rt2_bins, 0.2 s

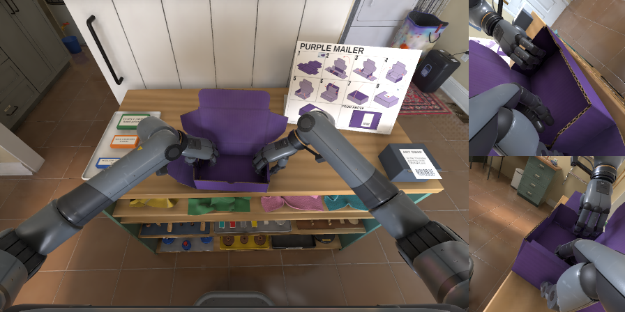R 510 -122 865, -11 3 -99, 1 100 3, 3, tips 19 53 117, 26 73 114, 6 72 112, -15 71 110. L 541 106 882, 26 7 -96, -16 99 3, 35, tips 17 -19 123, 26 -70 125, 6 -70 125, -15 -71 121. Base. Head 0 53. Camera 124 0 1465, 61 0 -80, 0 -100 0

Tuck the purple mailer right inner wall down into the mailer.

0 128 128 128 128 128 128 255 128 128 128 128 128 128 128 128 128 128 128 128 128 128 128 128 128 128 174 128 128 128 128 128 128 128 128 128 128 128 128 128 128 128 128 128
